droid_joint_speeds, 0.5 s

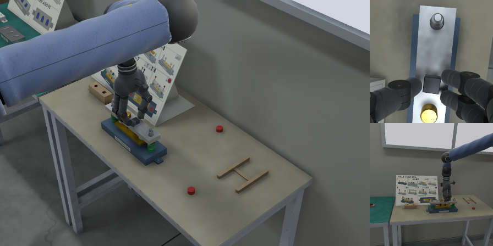R joints 99 38 -121 97 -69 2 -9, 777 -294 119, -2 -9 -100, -92 39 -2, 23, tips 0 -24 177, 15 22 178, -15 23 178. Torso joints 809. Base. Camera -422 -1036 1221, 71 33 -63, 42 -91 0

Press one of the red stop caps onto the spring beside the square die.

[0.05, 0.03, 0.02, 0.04, -0.04, 0.02, 0.00, 0.80, 0.000, -0.007, 0.000, 0.000, 0.008, 0.000, 0.000, 0.005, -0.002, 0.000, 0.000, 0.000, 0.000]
